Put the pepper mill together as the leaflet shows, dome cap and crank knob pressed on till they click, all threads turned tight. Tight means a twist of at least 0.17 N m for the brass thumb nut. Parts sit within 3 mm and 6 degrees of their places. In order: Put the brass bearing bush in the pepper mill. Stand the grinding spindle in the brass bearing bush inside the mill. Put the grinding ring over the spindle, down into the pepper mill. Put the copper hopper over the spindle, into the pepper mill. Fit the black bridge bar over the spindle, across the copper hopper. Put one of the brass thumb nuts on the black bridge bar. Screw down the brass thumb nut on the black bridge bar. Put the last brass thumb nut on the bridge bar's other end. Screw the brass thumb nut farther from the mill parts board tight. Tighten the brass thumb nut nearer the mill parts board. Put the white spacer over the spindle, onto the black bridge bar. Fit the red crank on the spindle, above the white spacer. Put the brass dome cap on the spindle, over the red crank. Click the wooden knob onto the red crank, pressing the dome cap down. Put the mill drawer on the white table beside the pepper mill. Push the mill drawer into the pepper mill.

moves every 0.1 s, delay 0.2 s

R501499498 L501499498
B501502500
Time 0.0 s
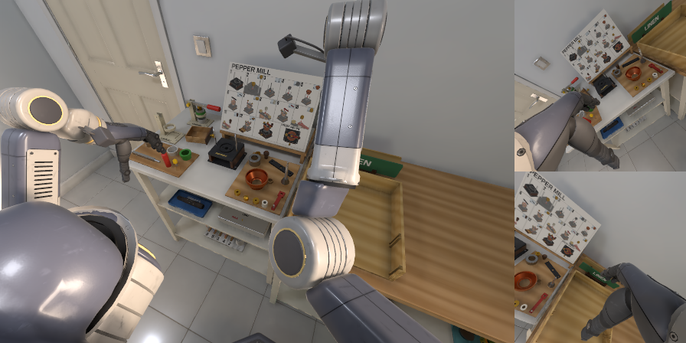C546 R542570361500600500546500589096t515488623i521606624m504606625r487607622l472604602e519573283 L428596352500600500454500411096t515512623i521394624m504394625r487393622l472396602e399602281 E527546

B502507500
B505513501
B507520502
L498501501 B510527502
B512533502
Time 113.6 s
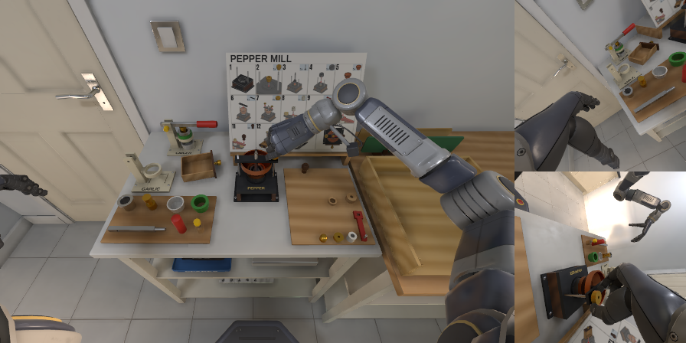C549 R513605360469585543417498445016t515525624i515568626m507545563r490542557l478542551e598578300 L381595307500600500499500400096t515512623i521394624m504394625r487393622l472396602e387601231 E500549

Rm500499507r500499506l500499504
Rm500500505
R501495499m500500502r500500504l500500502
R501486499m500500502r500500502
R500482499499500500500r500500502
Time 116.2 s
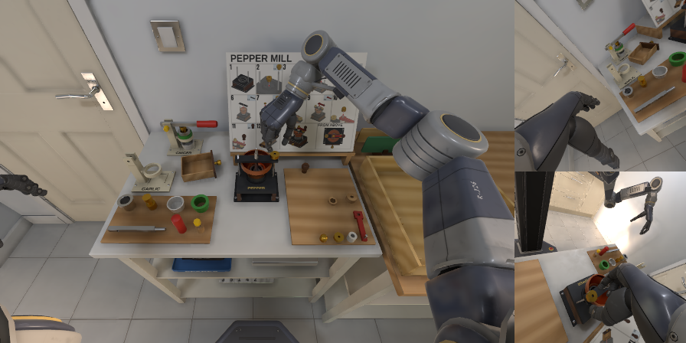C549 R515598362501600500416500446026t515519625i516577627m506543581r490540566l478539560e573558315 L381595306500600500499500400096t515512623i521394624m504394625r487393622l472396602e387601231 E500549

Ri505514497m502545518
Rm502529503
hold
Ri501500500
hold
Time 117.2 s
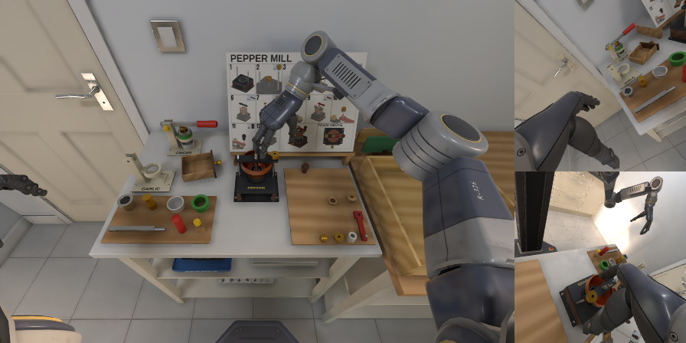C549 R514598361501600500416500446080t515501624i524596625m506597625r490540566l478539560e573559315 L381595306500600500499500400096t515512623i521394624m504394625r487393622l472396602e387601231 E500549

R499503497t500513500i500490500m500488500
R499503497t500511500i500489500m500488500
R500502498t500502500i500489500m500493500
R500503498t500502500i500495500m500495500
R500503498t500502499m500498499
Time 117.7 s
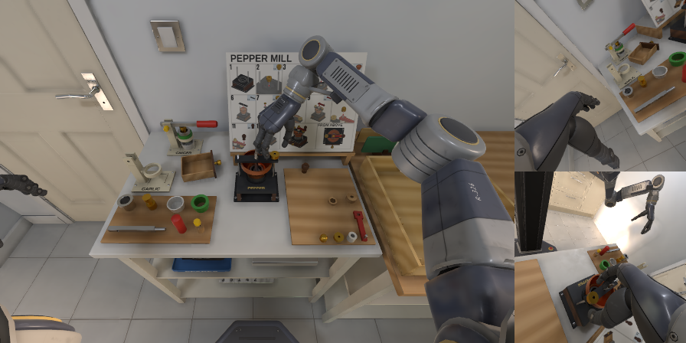C549 R513600361501600500416500446044t515519625i524578626m506577626r490540566l478539560e573560315 L381595306500600500499500400096t515512623i521394624m504394625r487393622l472396602e387601231 E500549

R500503498t501516497i499493499m500492498r500500498l501500498
R500503498t500502500i500497500m500498500r500499500l501500500
R501503498t501513497i499491498m500492498r500500499l500500499
R501503499t500493501i501503500m500502501r500500501l500500501
R501504499
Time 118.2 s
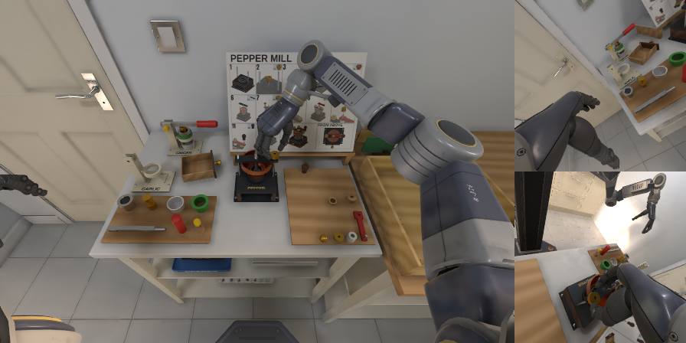C549 R513602360501600500416500446029t515526623i523570625m506571625r490540565l479539559e574561315 L381595306500600500499500400096t515512623i521394624m504394625r487393622l472396602e387601231 E500549

R501504499i501505501
R501503499
R501503499
R501503498
Re499498501
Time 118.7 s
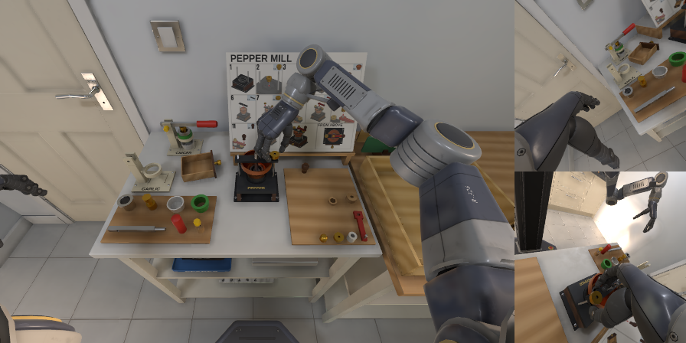C549 R513604360501600500416500446037t515521624i524573625m506572625r490540566l479539560e573563315 L381595306500600500499500400096t515512623i521394624m504394625r487393622l472396602e387601231 E500549

hold
hold
hold
R501499499t500505500i500495500m500495500
R501499499500502500500
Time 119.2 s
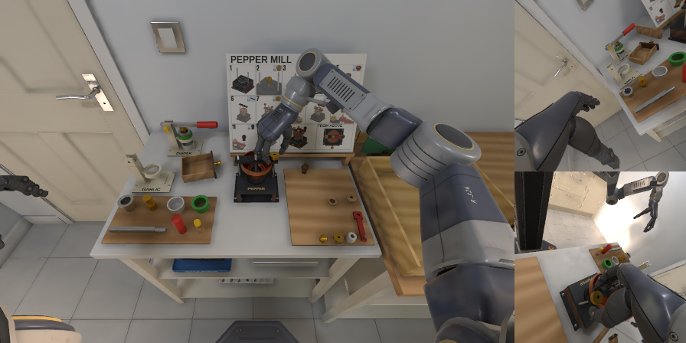C549 R513606360501600500416500446037t515521624i524573625m506572625r490540566l479539560e574563315 L381595306500600500499500400096t515512623i521394624m504394625r487393622l472396602e387601231 E500549

R501499499500503500500i500494500m500495500
R502499499500504500500t500504500i500494500m500495500
R501499499500509500500i500494500m500495500
R501499499500516500500t500503500i500494500m500495500
R502499499500531500500t500501500i500494500m500495500e533502487
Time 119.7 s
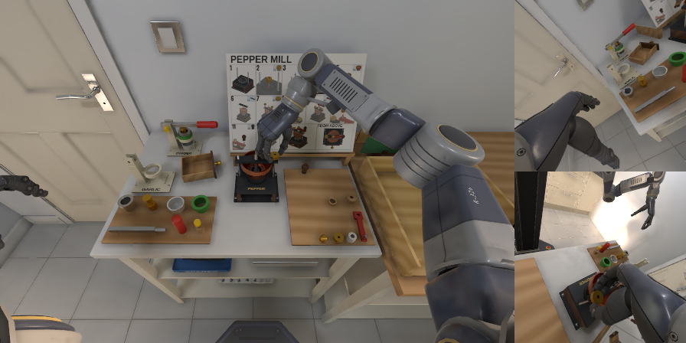C549 R513606360501600499412501453022t515527624i524564626m506564626r490540566l479539560e576563314 L381595306500600500499500400096t515512623i521394624m504394625r487393622l472396602e387601231 E500549

R502500499501545500500t500499500i499499499m500495499
R502499499501551501500t500501500i499497499m500499500e542497478
R502499500501551501500t501511498i499494498m500496498r500500499l500500499e534481481
R501499499500546501500t502519495i498490497m500492496r500500497l501500497e522469485
R501499499500541501500t503524492i498488496m500488494
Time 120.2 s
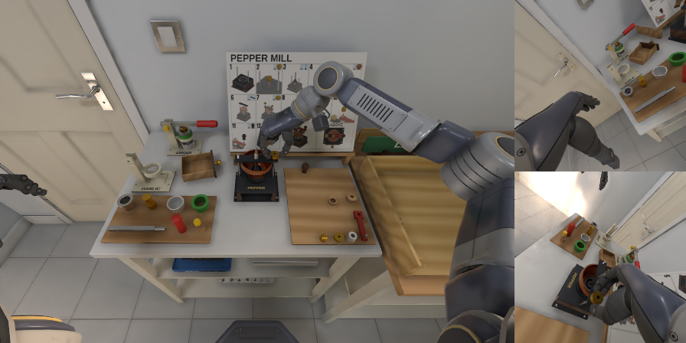C548 R513605361501600499405501530019t515527624i524561626m506562626r490540566l479539559e595560305 L381595306500600500499500400096t515512623i521394624m504394625r487393622l472396602e387601231 E500549

R501499499500539501500r500500497l501501497
R501499499500538501500t503518494i498490497m499489495r500500497l501500497e494463498
R501499499500538500500t502515496i498492498m499491496r500500497l500500498e484459502
R501499499500539500500r500500497l500500498
R501500499500542500500t502515496r500501497l500500498e470475510
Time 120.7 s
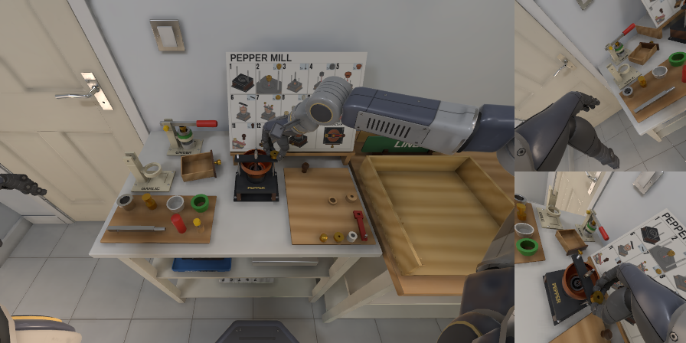C549 R513605361500600499450501587017t515529624i524561626m506561626r490540561l479539555e595540302 L381595307500600500499500400096t515512623i521394624m504394625r487393622l472396602e387601231 E500549

R501500499500545501500t503516495l500501498
R501500499500548501500t503519494i498491496m499490495r500501498l500501498e459490516
R501500499499552500500t503521493i498490496m499489495
R501500499499554500500t503523493m499488495r500501499l500501499e450501517
R501500499500554500500i498490497m500489495
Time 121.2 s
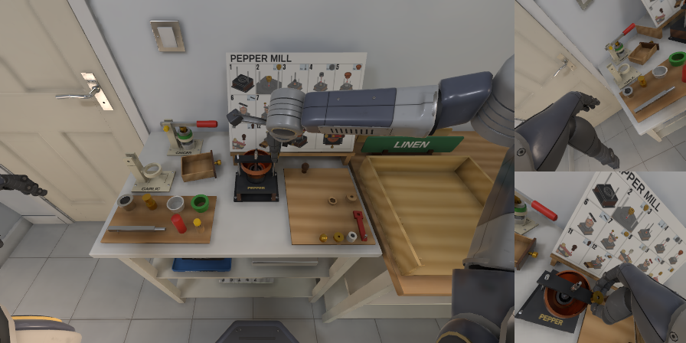C548 R513605361499600500534500594017t514528624i524560625m506561625r490541557l479540552e576532309 L381595307500600500499500400096t515512623i521394624m504394625r487393622l472396602e387601231 E500549

R501499498500554500500r499501499l500501499
R502500498499551500500e458517510
R501500498499533500500
R501500498499513500500
hold
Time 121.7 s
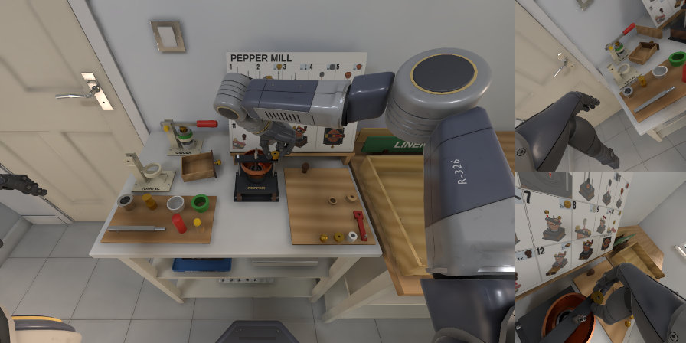C549 R514605361500600501594500533017t514529624i524560626m506561625r490542556l478542551e555537315 L381595306500600500499500400096t515512623i521394624m504394625r487393622l472396602e387601231 E500549

Rt504516495i499493498m499491496r500501499
Rt503513496i499494498m499493497
R501500499500498500500t501505499i500498499m500497499r500501500
R501500499500495500500t499500500i499500500m501501500r500499501
R501499499500479501500t499498500i500502500m501502500
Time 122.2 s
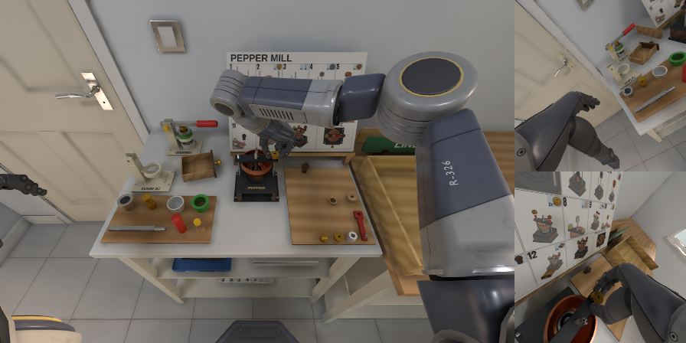C549 R514605361500600500595500532018t515528624i524561626m506561625r490543556l478542551e555538315 L381594306500600500499500400096t515512623i521394624m504394625r487393622l472396602e387601231 E500549

R501499499500461501500t499497500i500503500m500503500e530485493
R501500499500453500500t500497500i500503500m500504500
R501499499500451500500t500498500e541489488
R500499499500451501500t500501500i500504500r500499502l500499502e545500488
R500499499500451501500t501502500m500501500r500498503l501498505e549514488
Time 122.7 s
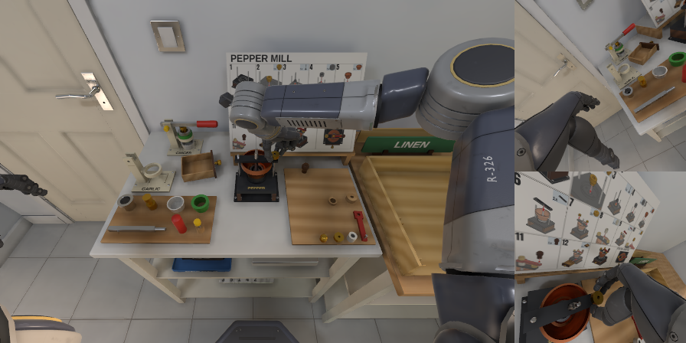C548 R514605361500600499553501585027t514524624i524565626m507566626r490542557l478542551e570532311 L381595306500600500499500400096t515512623i521394624m504394625r487393622l472396602e387601231 E500549

R501500499500451500500r500499506l500499504
R501499499501452500500r500500504e541515484
R500499499501456501500r500499503l500500502
R500499499500460501500i500499500r500500502
R501500500500462501500r500500502e518525494
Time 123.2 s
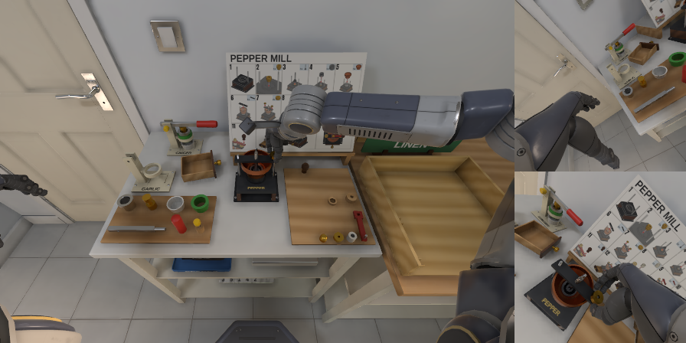C548 R513605360500600499466501594027t515526624i524568626m507567626r490540563l478540556e593540303 L381595307500600500499500400096t515512623i521394624m504394625r487393622l472396602e387601231 E500549

R501500500500462500500r500500502l500500502
R501499500501462500500r500500502
R501499499501459500500e495552507
R501500499500456500500r500501501l501500501
R501502498500453499500
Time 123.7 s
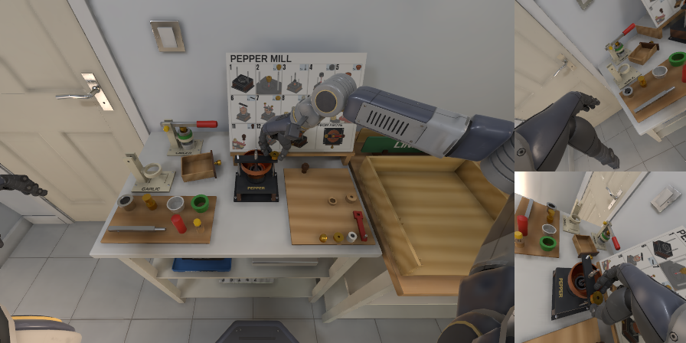C548 R513605361500600500412500547026t515526624i524567626m507567626r490540566l478540558e598559303 L381595307500600500499500400096t515512623i521394624m504394625r487393622l472396602e387601231 E500549

R501500498501451499500
R500500498500450500500l500499501
R500500498500450500500e451489522
R500500498501463500500
R501498499501484500500
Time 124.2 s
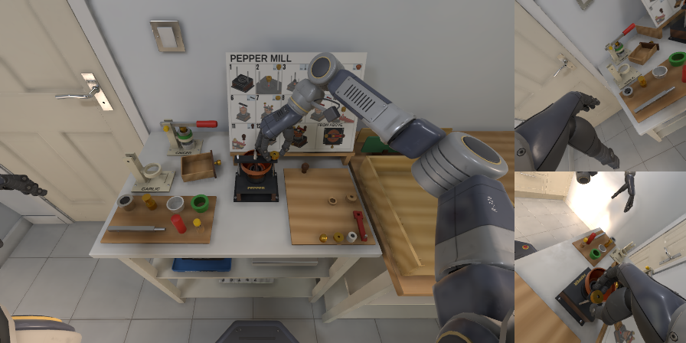C549 R513605360500600499409500458026t515526624i524567626m506567625r490540566l479539560e578564313 L381594306500600500499500400096t515512623i521394624m504394625r487393622l472396602e386601231 E500549

Rt500501500
hold
hold
hold
Rt500506500i500493500m500494500
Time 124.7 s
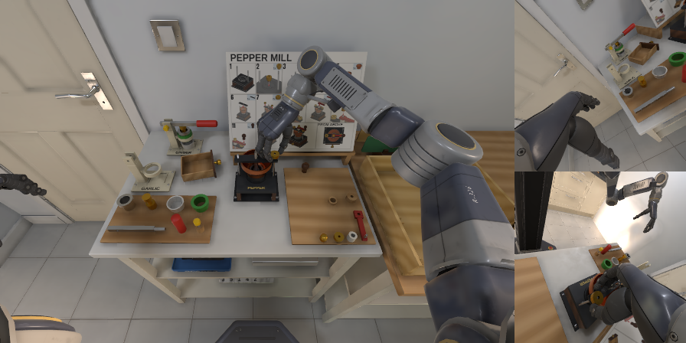C549 R513604360500600500416500446026t515526625i524567626m506567626r490540566l478539560e574562315 L381594306500600500499500400096t515512623i521394624m504394625r487393622l472396602e386601231 E500549

R501500499500502499500
R501500499500503500500t500501500i500493500m500494500
R501500499500504500500t500499499i500498499
R501500499500509500500t501512497i499494498m500496498r500500499l501500499
R501500499500516500500t502521494i498491497m499493496r500500497l501500497
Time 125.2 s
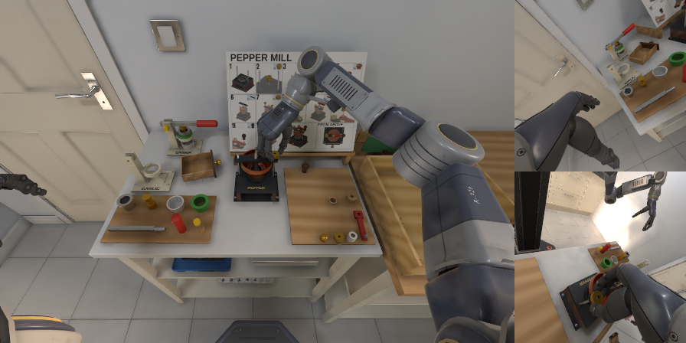C549 R513604360501600499414500449020t515526625i524561626m507562626r490540566l478539560e575563315 L381594306500600500499500400096t515512623i521394624m504394625r487393622l472396602e386601231 E500549

R502499500501532500500t503527491i498488496m499490495e533502487
R501499500501546500500r500500497l501500497
R501499499500550501500t504524492i497487495r500500497l501501497e540497479
R501499499500549501500r500500497
R501499499500545501500r500500497l500500498e524480485
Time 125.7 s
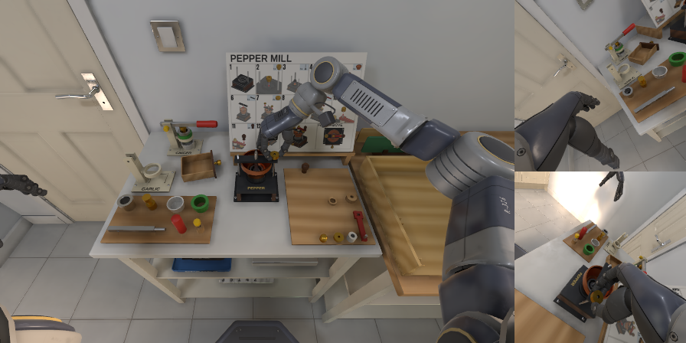C549 R513605361501600499401501511017t514529624i524561626m506561625r490540562l479539556e592564307 L381595306500600500499500400096t515512623i521394624m504394625r487393622l472396602e386601231 E500549

R501498499500541501500r500500497l500500498
R501499499500540500500
R500499499500540500500
R500499499500540501500r500501498l500501499
R500499499500542501500
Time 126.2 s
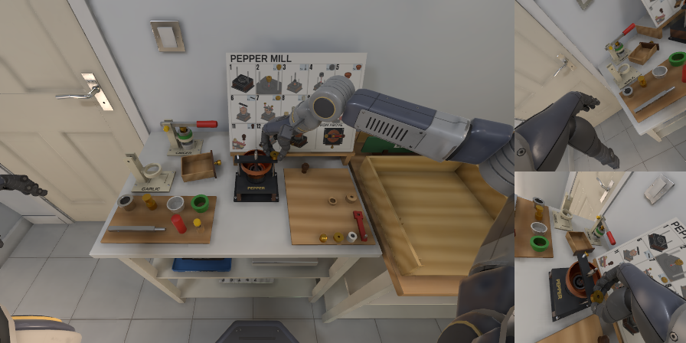C549 R513605361501600499439501579017t514529624i523561626m506561625r490540558l479540553e598550302 L381595307500600500499500400096t515512623i521394624m504394625r487393622l472396602e387601231 E500549

R500499499500545500500
R501499499500548500500r499501499l500501499
R501499499500551500500e457493520
R501499500499554500500
R501499500499554500500r500502499e448501518
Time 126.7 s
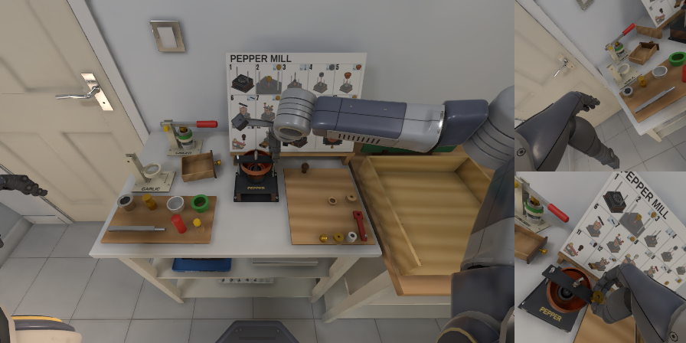C548 R513605361499600500520500598017t514529624i523561626m506561625r490541556l478541551e583543310 L381595307500600500499500400096t515512623i521394624m504394625r487393622l472396602e387601231 E500549

R501499499500554500500
R501500499500554499500e450505510
R501500499499548499500e455495504
R501499499499528500500
hold
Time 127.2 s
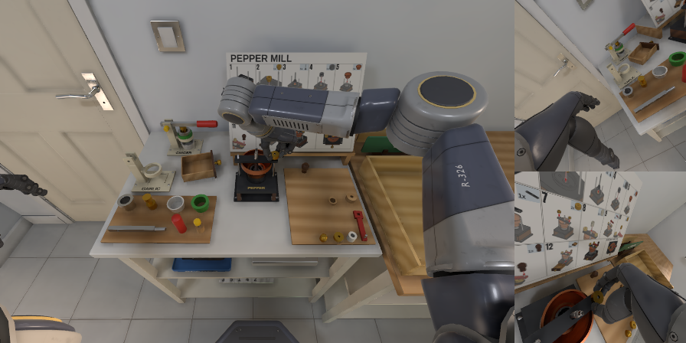C548 R514605361500600501592500538017t513529624i523561626m506561625r490543556l478541551e558543316 L381595307500600500499500400096t515512623i521394624m504394625r487393622l472396602e387601231 E500549

hold
hold
R501499499499499500500t504516495i499491497m500494497
R501499499499494500500t501504499i500498499m500498499
R501499500499477500500t500499500i500501500m500501500e516492497
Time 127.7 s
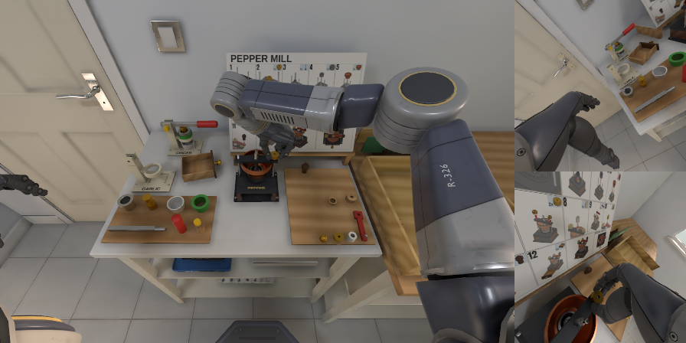C548 R514605361500600501595500532017t513529624i524561626m506561625r490543556l478541551e556543316 L381595307500600500499500400096t515512623i521394624m504394625r487393622l472396602e387601231 E500549

R501499500499460500500t499498500i499502500m500503500
R501500499499452500500t500497500i500503500m500503500e539487490
R501500498500451501500t500497500i500504500m500504500
R501499498500451501500e545497486
R500499498500451500500i500502500e544500484
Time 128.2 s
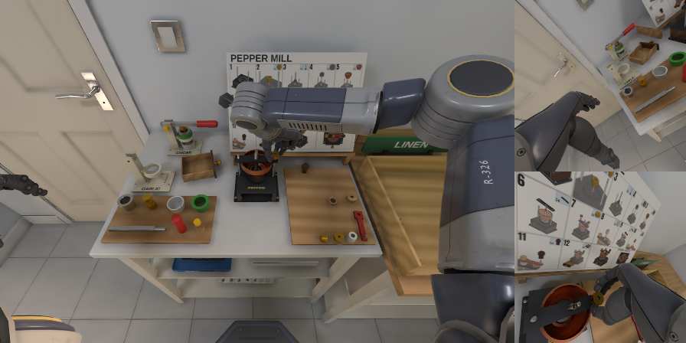C549 R514605361500600500552500586025t514525625i523565626m506565625r490543556l478541551e573537312 L381594306500600500499500400096t515512623i521394624m504394625r487393622l472396602e387601231 E500549

R500499498500451500500t501501500m500501500r500499502l501498503
R500500499499452501500t501502500i500501500r500498506l500498505e539512483
R501499499500456501500t501502500r500499504l500499504e530510485
R501499500500460501500r500499506l500500502
R500499500500462501500r500499505l500500502e517522494
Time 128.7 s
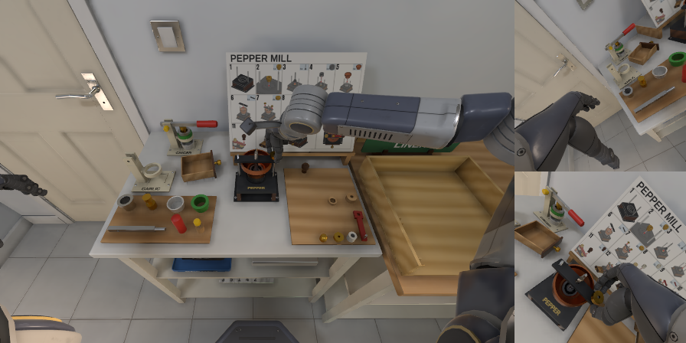C549 R513605360501600499464501593027t514525624i523567626m506567625r490541560l478540555e593540303 L381595307500600500499500400096t515512623i521394624m504394625r487393622l472396602e387601231 E500549

R501500500500463501500r500498503
R501499499500462500500r500500502
R501500499500459500500r500500501l501500502e494550508
R501500499501455500500
R501501499501452500500
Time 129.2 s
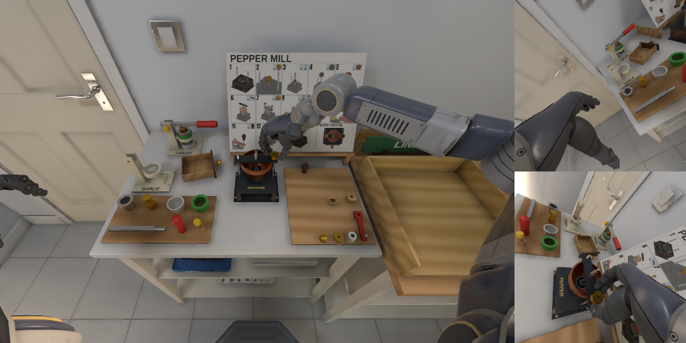C548 R513604361500600499411501546027t515526625i523567626m506567625r490540565l478539558e597558303 L381594307500600500499500400096t515512623i521394624m504394625r487393622l472396602e386601231 E500549

R500500499501451499500l500500501
R500500498500451499500e456499522
R500500497500451500500e452487521
R500500497500465500500m501502500
R501499499501485500500
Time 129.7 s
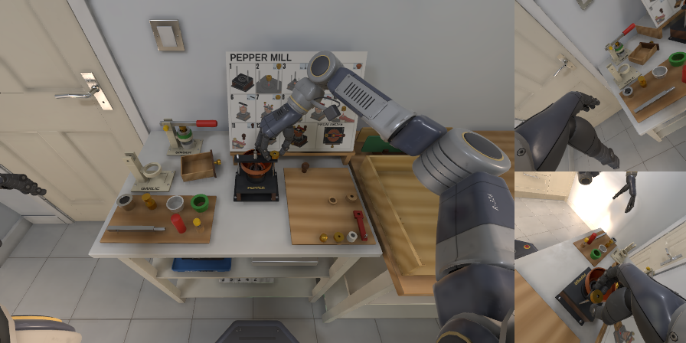C549 R513605360500600499410500457026t515526625i523567626m506566625r490540566l479539559e578563313 L381594306500600500499500400096t515512623i521394624m504394625r487393622l472396602e386601231 E500549

hold
hold
hold
hold
R500499499500501499500t500506500i500494500m500496500
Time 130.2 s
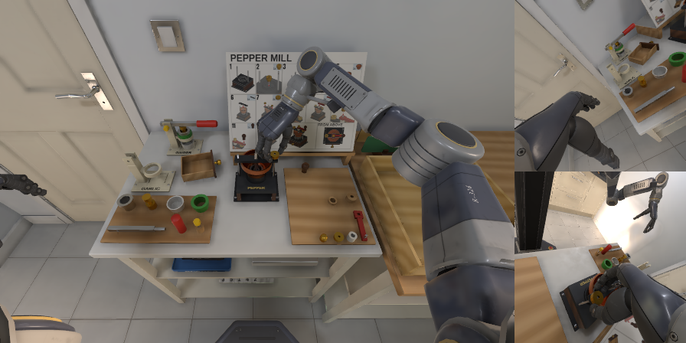C549 R513605360500600500416500445027t515526625i523567626m507568625r490540566l479539559e574562315 L381594306500600500499500400096t515512623i521394624m504394625r487393622l472396602e386601231 E500549

R501499499500502499500
R501500499500503500500t500501500i500494500m500495500
R501500498500505501500i500499499m500495500
R501499498500509500500i500499499m500495500
R501500499500516500500m500495500
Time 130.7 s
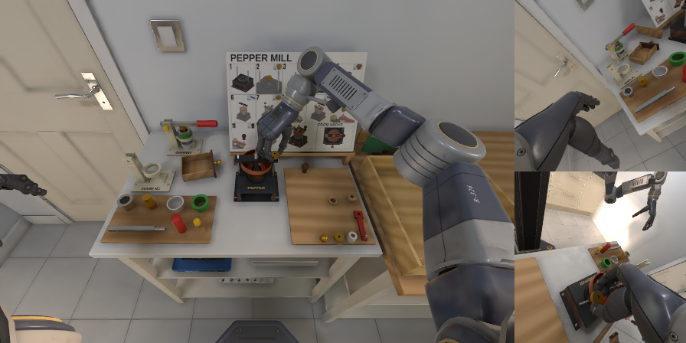C549 R513605360500600500414500450021t514527625i524562626m507562625r490540566l479539559e575562314 L381594306500600500499500400096t515512623i521394624m504394625r487393622l472396602e387601231 E500549

R502500500501531500500t502511497i499495499m499497498e532503487
R503499500501545500500t503520495i499491498m499494497r500500497l500500498
R502499499500551501500t503526492i498488497m499491495l501500497e542492478
R501499498500551501500t503523492i498487496r500500497e534478480
R500498498500546501500t504523492i498486495m500489495r500500497l501501498
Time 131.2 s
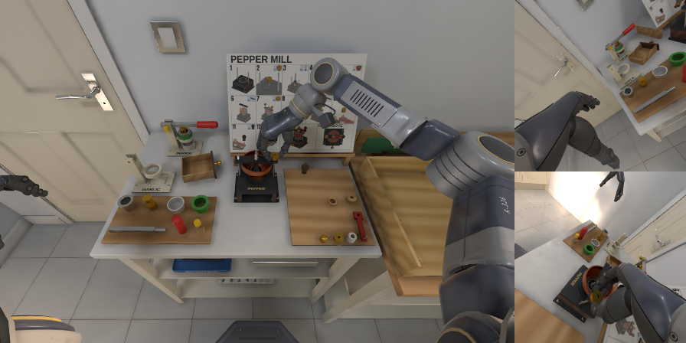C549 R513605361501600499401501512016t513530624i524562626m506561625r490540564l479539557e592562306 L381595306500600500499500400096t515512623i521394624m504394625r487393622l472396602e387601231 E500549

R500499498500541501500r500500497l500500498e512466489
R500499498500539500500r500500497l500500498
R500499498500537500500
R500499498500537500500t506523493r500501497l500501498e484460501
R500499498500538500500
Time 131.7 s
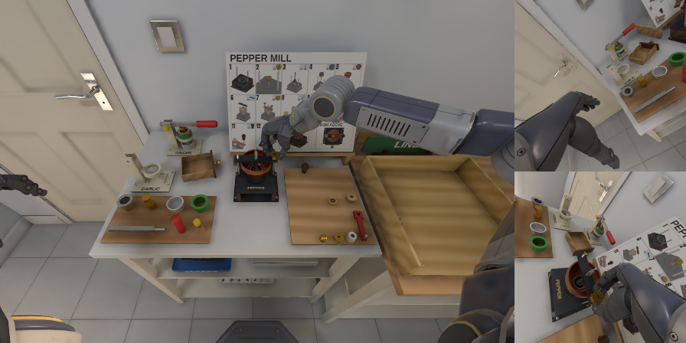C549 R513605361500600499438501579016t512530624i525561625m507561625r490540560l479540554e597544301 L381595306500600500499500400096t515512623i521394624m504394625r487393622l472396602e387601231 E500549

R499499498500540500500e470473509
R499499498500543499500t506523492r499501499l500501498
R500499498500548499500e458488516
R500499499500552500500
R499499499501553499500t507523492r500501499e450502518
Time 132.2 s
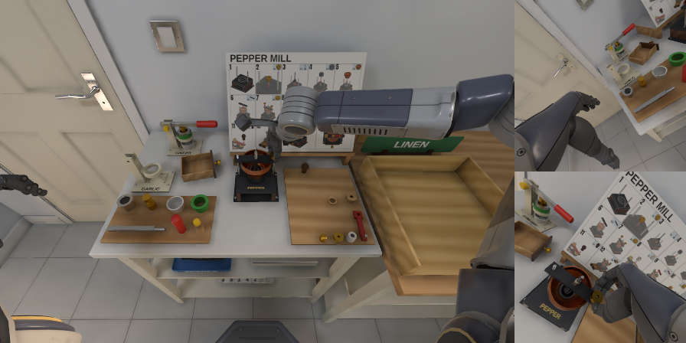C549 R514605361499600499513501599016t513530624i525561625m507560625r490541557l478542551e581531306 L381595306500600500499500400096t515512623i521394624m504394625r487393622l472396602e386601231 E500549

R500499499500553499500
R500499500500554499500e451512513
R500499500500553499500
R500499500500536499500
R500499500
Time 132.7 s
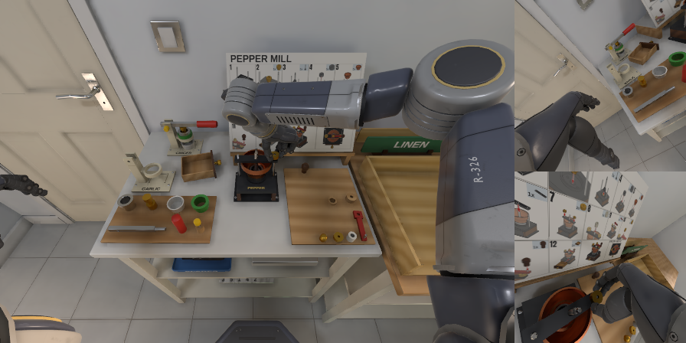C548 R514605361499600500591501542016t514529625i525561625m507560625r490542556l478542551e557536315 L381595307500600500499500400096t515512623i521394624m504394625r487393622l472396602e387601231 E500549

hold
hold
R500499501500499500500t506520493i497488496m499492496
R500499501500494500500t502509498i499495499m500496499
R500499501501477500500t500499500i500501500m500501500e515489496
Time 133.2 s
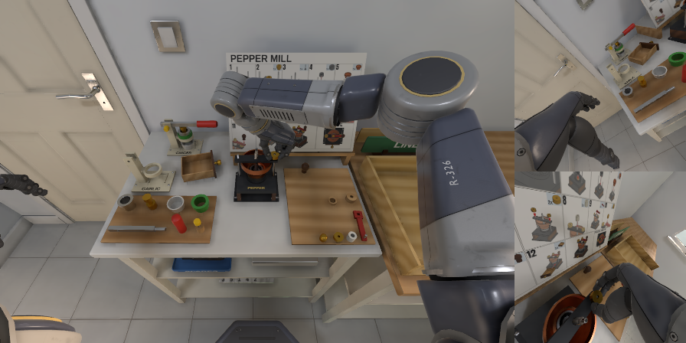C548 R514605360499600500595501532016t514529624i524561625m507560625r490542556l478542551e555537315 L381595307500600500499500400096t515512623i521394624m504394625r487393622l472396602e387601231 E500549

R500499501501460500500t500498500i501502500m500502500
R500499500500452500500t500497500i500503500m500503500e537486490
R501499499500450500500t500497500i500503500m500503500e545499490
R500499499500450500500i500504500m500505500r500500503l500499503
R501499499500451500500t501500500i499503500r500499504
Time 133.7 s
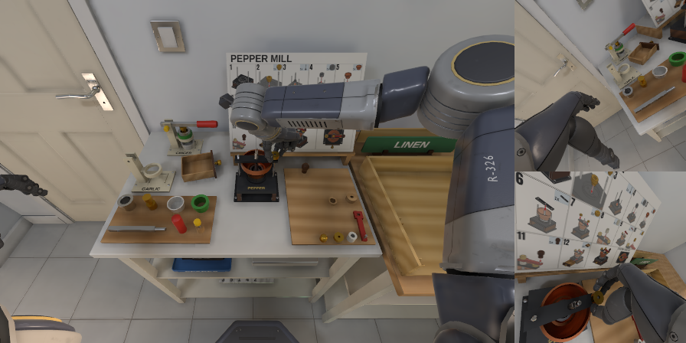C548 R514605361500600500552500586024t514526625i525565626m506564625r490542556l478542551e571533311 L381595307500600500499500400096t515512623i521394624m504394625r487393622l472396602e387601231 E500549

R501498499500451501500m500502500r500497504l501498506e545507483
R501499499500452501500t501501500r500499505
R501499499501456501500r500500504l500500503e531516487
R501499500501460501500r500501503l500500502
R501499500500462500500r500500502
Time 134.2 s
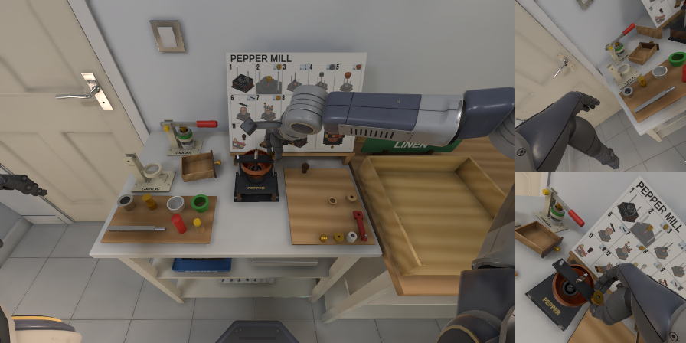C548 R513605360500600499464501593027t515526625i524568626m506568625r490540563l479539557e593538303 L381595307500600500499500400096t515512623i521394624m504394625r487393622l472396602e387601231 E500549

R501500499500463500500r500500502
R500500499500462500500l501500501e504544504
R501500500500459500500r500500501e493555509
R501500499500455500500
R501501498501452500500t500501500
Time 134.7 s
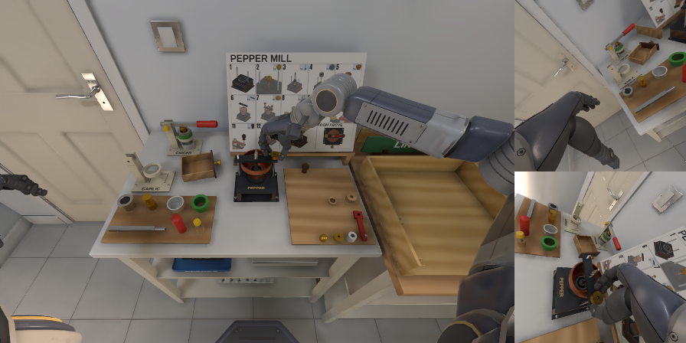C548 R513605361500600499411501546027t515526625i524568626m506567625r490541566l479539559e597559303 L381595307500600500499500400096t515512623i521394624m504394625r487393622l472396602e387601231 E500549

R500500498501451500500
R500500498501451499500e457499522
R500500498501451499500e452487521
R500500498500465500500
R501499499500485500500
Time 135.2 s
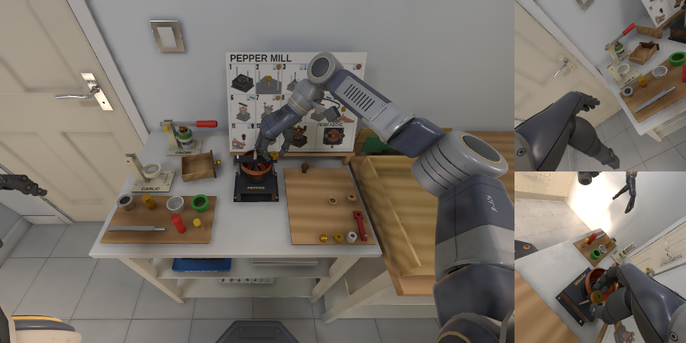C549 R513605360500600499410500457026t515526625i524568626m506567625r490540566l479539559e578564313 L381594306500600500499500400096t515512623i521394624m504394625r487393622l472396602e386601231 E500549

hold
hold
hold
R501499499
Rt500506500i500494500m500495500
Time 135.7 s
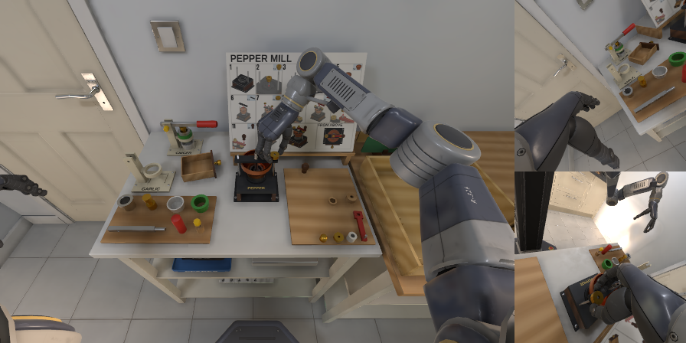C549 R513605360500600499416500445026t515526625i524568626m506567625r490540566l479539559e574563315 L381595306500600500499500400096t515512623i521394624m504394625r487393622l472396602e387601231 E500549

R501500499501501500500
R501500499501502500500t500501500i500493500m500495500
R501500498500503500500t500500499i500498499m500495500
R501500499500505500500t501509498i499496499m500498499
R501500499500510500500t502519495i499493497m500495497r500500497l500500498e510500497
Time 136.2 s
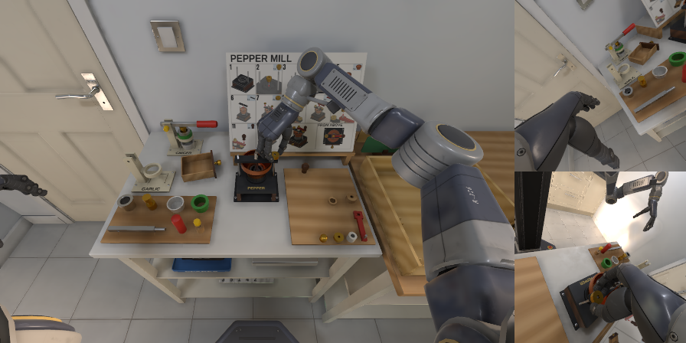C549 R513605360501600500415500448020t515527625i524562626m506562626r490540566l479539559e575563315 L381595306500600500499500400096t515512623i521394624m504394625r487393622l472396602e387601231 E500549

R501499499500519500500t503526491i498489496m499491495
R501499499500535500500t503526491i498488496r500500497l501500497e534504486
R501499499500547500500r500500497
R501498499501551501500t504524492m500491496r500500497l501500498e539494479
R500498499501550501500i498487496r500500497l500500498e532477482
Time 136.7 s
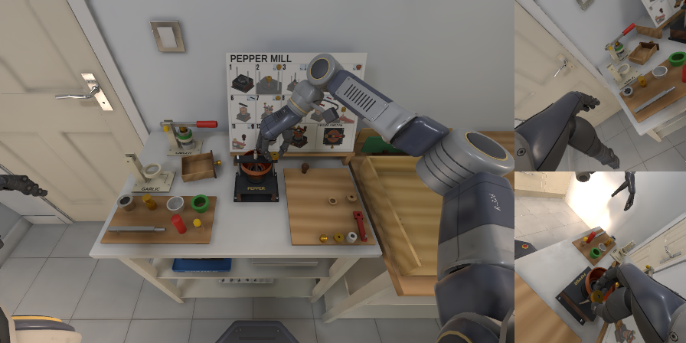C549 R513605360502600499400502496016t514530624i524562626m506561625r490540562l479539556e589564308 L381595306500600500499500400096t515512623i521394624m504394625r487393622l472396602e387601231 E500549

R500499499500545501500r500500497l500500498e519467487
R500499499500540501500
R500498499500538501500m499490496r500501497l500501498
R500499499500538501500e492462499
R500499499500538501500e482459503
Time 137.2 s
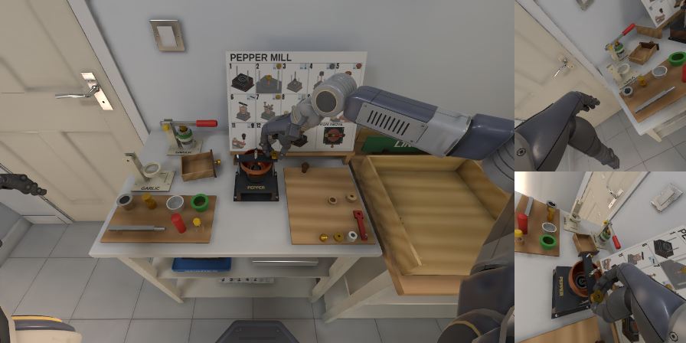C549 R513605361501600499430501571016t514530624i524562626m506561625r490540558l479540553e598548301 L381594307500600500499500400096t515512623i521394624m504394625r487393622l472396602e386600231 E500549

R500499499500540501500t505524492r499501499l500501499
R500499499500543500500e470479511
R500499500499545500500e463485515
R500499500499549500500r500502499l500501499
R501499500500553500500e453498518
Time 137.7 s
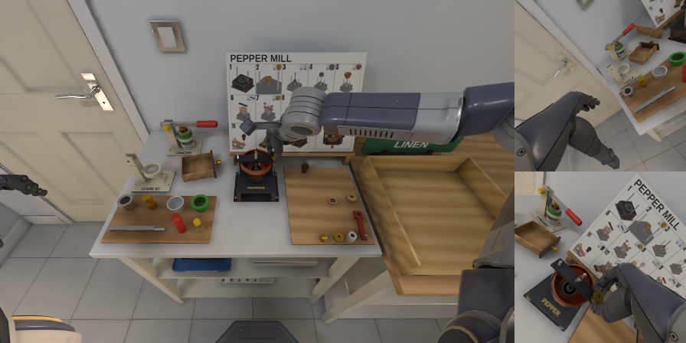C548 R513605361500600499499501600016t514530624i524562626m506561625r490542557l478541552e585533306 L381595307500600500499500400096t515512623i521394624m504394625r487393622l472396602e387601231 E500549

R501499500500554500500
R501499500500554500500e451509515
R501499499500554500500
R501500499500549500500e460516509
R501500499499530500500
